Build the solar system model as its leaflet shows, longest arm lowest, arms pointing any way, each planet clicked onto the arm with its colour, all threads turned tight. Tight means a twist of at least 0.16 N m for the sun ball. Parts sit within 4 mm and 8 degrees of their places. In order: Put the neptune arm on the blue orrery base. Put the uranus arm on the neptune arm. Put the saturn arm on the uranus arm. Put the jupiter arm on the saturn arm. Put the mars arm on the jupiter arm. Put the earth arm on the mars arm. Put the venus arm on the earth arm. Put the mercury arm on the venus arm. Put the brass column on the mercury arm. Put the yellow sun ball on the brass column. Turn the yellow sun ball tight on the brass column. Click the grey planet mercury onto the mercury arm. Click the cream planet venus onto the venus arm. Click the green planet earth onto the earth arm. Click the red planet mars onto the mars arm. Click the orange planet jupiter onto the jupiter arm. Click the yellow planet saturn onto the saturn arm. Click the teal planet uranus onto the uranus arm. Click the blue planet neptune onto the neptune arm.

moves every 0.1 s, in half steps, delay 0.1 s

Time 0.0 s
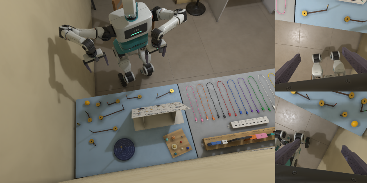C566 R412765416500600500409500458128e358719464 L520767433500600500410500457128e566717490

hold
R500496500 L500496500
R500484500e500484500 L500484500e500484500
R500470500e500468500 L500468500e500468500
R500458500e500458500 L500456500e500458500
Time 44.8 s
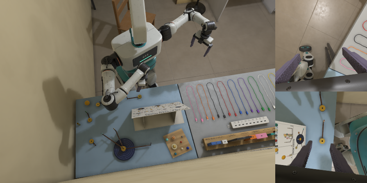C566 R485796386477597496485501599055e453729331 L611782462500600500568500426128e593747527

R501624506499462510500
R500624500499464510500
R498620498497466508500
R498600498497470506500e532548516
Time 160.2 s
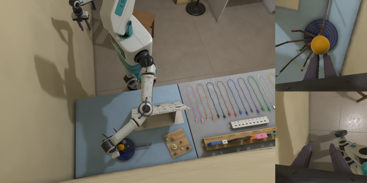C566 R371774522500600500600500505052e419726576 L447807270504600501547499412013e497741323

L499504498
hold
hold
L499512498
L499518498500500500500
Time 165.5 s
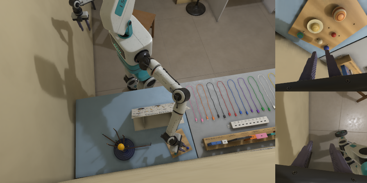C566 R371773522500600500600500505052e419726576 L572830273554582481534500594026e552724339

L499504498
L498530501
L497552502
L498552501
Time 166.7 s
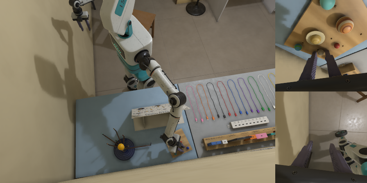C566 R371773522500600500600500505052e419726576 L572842273554582481534500594022e547730335

hold
hold
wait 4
L499466498500506500500
L498428497500514500500e543454534
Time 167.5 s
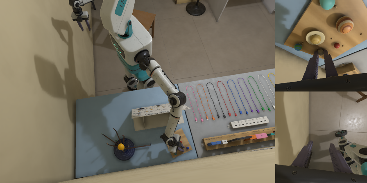C566 R371773522500600500600500505052e419726576 L572839273554582480536499593017e549728336

L495398496498534501500e564434559
L490388495500552500500e567424576
L463394495500562500500
L433414495500566500500
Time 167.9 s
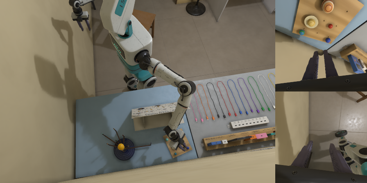C566 R371773522500600500600500505052e419726576 L568815272543582462566500575017e562712351

L402440499500566500500
L379462504501564502500
L369474507501562502500
L368478509500562500500
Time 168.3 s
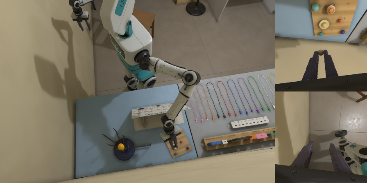C566 R371774522500600500600500505052e419726576 L543805273520582446594500535017e565705358

L368478508500562500500
L367476511501560502500
L367476511501560502500
L368478513501560502500
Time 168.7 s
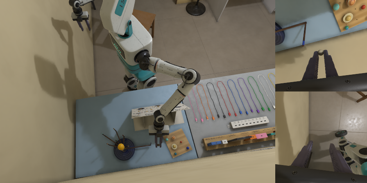C566 R371774522500600500600500505052e419726576 L514800276494582443599499489017e564703357

L369478515501560502500
L368476516501562502500
L369476515500562500500
L377484515498560501500
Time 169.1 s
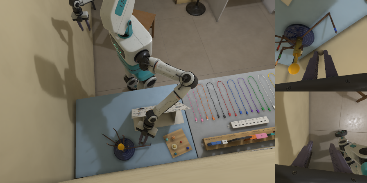C566 R371774522500600500600500505052e419726576 L484794279469582452583500445017e559704350

L408506504499550503500
L442526492501538502500
L473522491500522500500
hold
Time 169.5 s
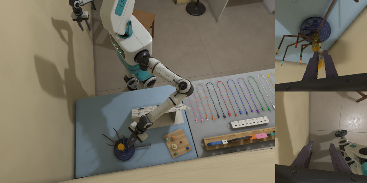C566 R371773522500600500600500505052e419726576 L470797279456582464564501423017e555711343

hold
hold
hold
hold
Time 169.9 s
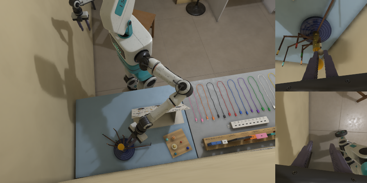C566 R371773522500600500600500505052e419726576 L470797279456582464564500423017e555711343

hold
hold
L502502499
hold
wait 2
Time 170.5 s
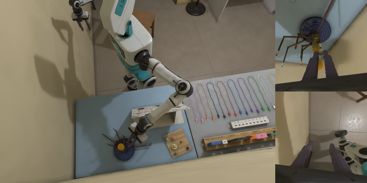C566 R371773522500600500600500505052e419726576 L470798279456582463564500423017e555711343

L482504487
L468512476
L477522482
L491528494
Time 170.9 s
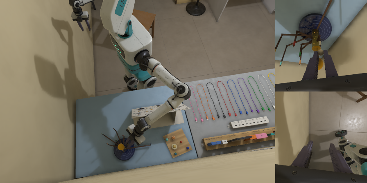C566 R371774522500600500600500505052e419726576 L465800275456582464564500423017e552716340

L500524500
L501520502498500501500
L503514501499500506500
L506510501499500510500
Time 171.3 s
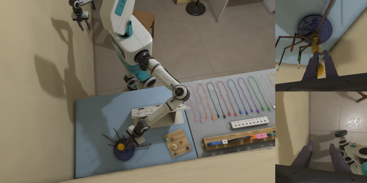C566 R371774522500600500600500505052e419726576 L465805275454581463564501423017e551717339

hold
L503504501498500501500
L500504500
hold
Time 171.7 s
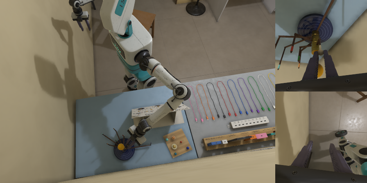C566 R371774522500600500600500505052e419726576 L466805276452579462564502423017e552716340

hold
L500512500501500502500
L501520502
L501522502
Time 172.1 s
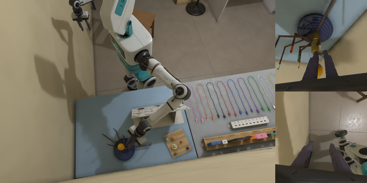C566 R371774523500600500600500505052e419726576 L466805276451578461564503423017e552716340

hold
L500512500
L498500501504500495500
L496498500504500491500
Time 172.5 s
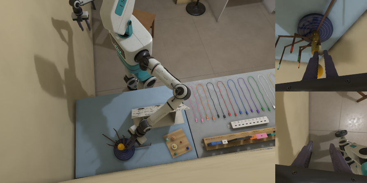C566 R371774522500600500600500505052e420726576 L466805276452579462564502423017e552716340

L494496499502500489500
L497492499
L497488499
L499488498500500500500
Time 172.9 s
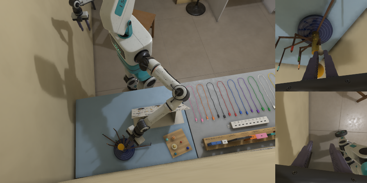C566 R371773522500600500600500505052e419726576 L465804275456582463564500423017e551717339

hold
hold
hold
L503498501
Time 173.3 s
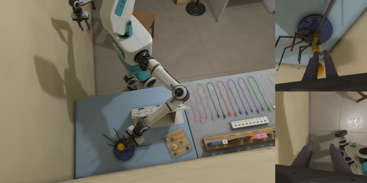C566 R371773522500600500600500505052e419726576 L465804275456582464564500423017e551717338

L503502501498500501510
hold
L501502502
hold
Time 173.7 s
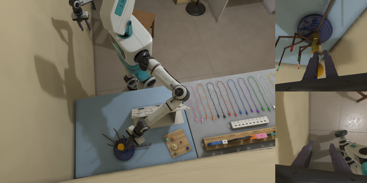C566 R371773522500600500600500505052e419726576 L465805275456582463564500423026e551717339

hold
hold
L504498502
L520480516502504499500e516482518
L534456531502508496504e529466534
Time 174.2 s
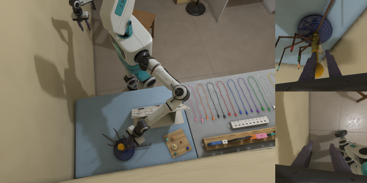C566 R371774522500600500600500505052e419726576 L466804276456582463564500423027e553715340

L532424532505520490500e530468536
L522400524511534484500
L510388515514542481500
L508388512512546478500
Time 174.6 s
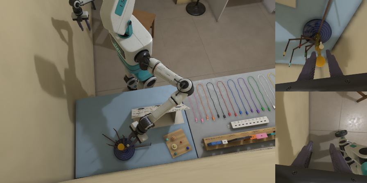C566 R371773522500600500600500505052e419726576 L473786282458587475548499413031e557711345

L521408508510552475500
L542436502509556470500
L568488495507556470500
L588536486504554469500
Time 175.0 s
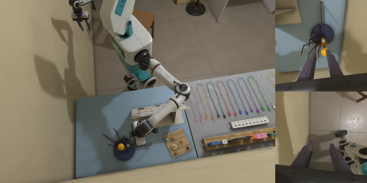C566 R371774522500600500600500505052e419726576 L479768282471595496510499401031e550718338

L596564484501550471500
L595576482497546473500
L596580479494544475500
L598580478492542477500
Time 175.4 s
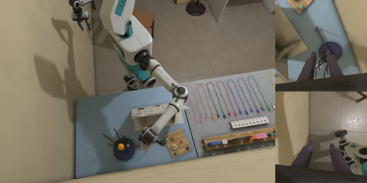C566 R371774522500600500600500505052e419726576 L500782279491600502473500404031e551717338

L596580479490542478500
L595580477489542479500
L594580476487542480500
L593578474485544481500
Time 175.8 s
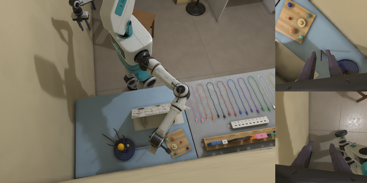C566 R371774522500600500600500505052e419726576 L522800274507600495443500418031e552714340

L591578475484544482500
L591576475481542486500
L588576475480542487500
L585574474480542487500
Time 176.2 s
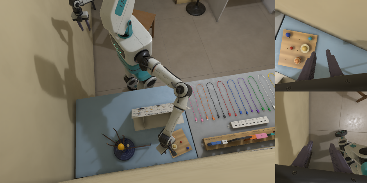C566 R371774522500600500600500505052e419726576 L542818268515597479419500441031e554713342

L571562478484536489500
L553546483486526493500
L529526489491514496500
hold
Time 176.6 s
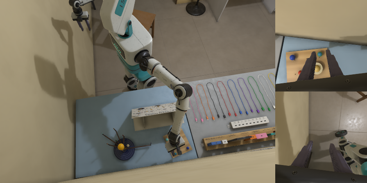C566 R371773522500600500600500505052e419726576 L556830264515592464407500462031e553715341

hold
hold
hold
hold
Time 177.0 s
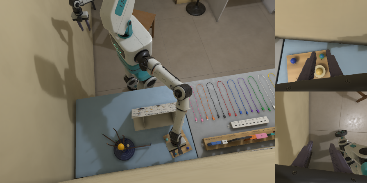C566 R371774522500600500600500505052e419726576 L556831263515592464407500463031e553715341

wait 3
L499530498
L499556498
L500554500
L503536501
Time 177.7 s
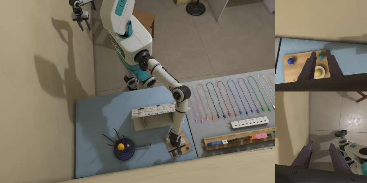C566 R371773522500600500600500505052e419726576 L556838263514592464407500463031e551721337

L500518500
hold
L502500499
L502500499500500500470
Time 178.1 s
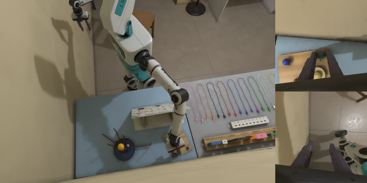C566 R371773522500600500600500505052e419726576 L556842263514592464407500463031e550723337

hold
hold
hold
hold
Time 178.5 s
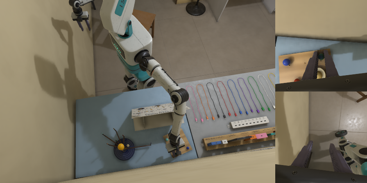C566 R371773522500600500600500505052e419726576 L556842263514592464407500463018e550723337

hold
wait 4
L500466500500502500500
L500428500500504500500e527456528
L498400504500508500500e536442541
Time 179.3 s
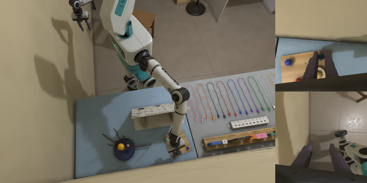C566 R371773522500600500600500505052e419726576 L557834263514592463407500464018e553718339

L490388504500512500500
L467392507501516502500
L436408515501518502500
L410434522502516499500
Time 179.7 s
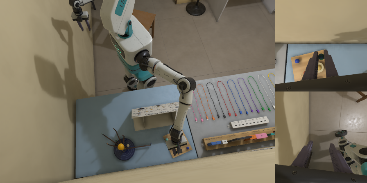C566 R371773522500600500600500505052e419726576 L549811265510592462403500475018e558705349

L390458528502514499500
L381472529501516502500
L381474529501516502500e494498494
L383474529501514502500e494508490
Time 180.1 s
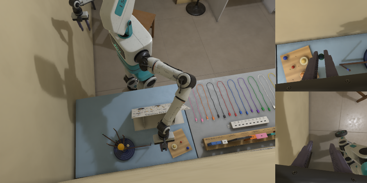C566 R371773522500600500600500505052e419726576 L524803271506592461401500486018e556700349

L382474530501514502500e489512483
L382474530500516500500e487520475
L382472528500514500500
L383474529501514502500
